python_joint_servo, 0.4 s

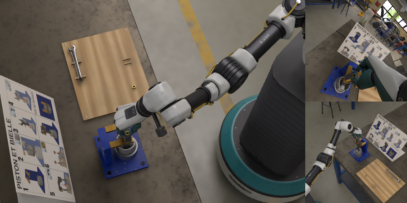R joints 81 3 43 -19 -87 29, 727 -323 234, 0 0 -100, 80 -59 0, 2, tips 15 35 124, 16 60 126, 6 45 63, -10 43 56, -22 42 51. Torso joints 271. Base. Camera 1172 132 1751, -34 -28 -90, -67 74 3
arm.servo_j([1.419, 0.054, 0.749, -0.328, -1.513, 0.511])
arm.gripper.move(0.002)
arm.move_thumb(0.015, 0.035, 0.124)
arm.move_index(0.016, 0.060, 0.126)
arm.move_middle(0.006, 0.045, 0.063)
arm.move_ring(-0.010, 0.043, 0.056)
arm.move_little(-0.022, 0.042, 0.051)
torso.move(0.271)
base.move(0.000, 0.000, 0.000)

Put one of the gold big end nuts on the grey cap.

arm.gripper.move(0.009)
arm.move_thumb(0.015, 0.031, 0.124)
arm.move_index(0.015, 0.064, 0.126)
arm.move_little(-0.021, 0.041, 0.051)
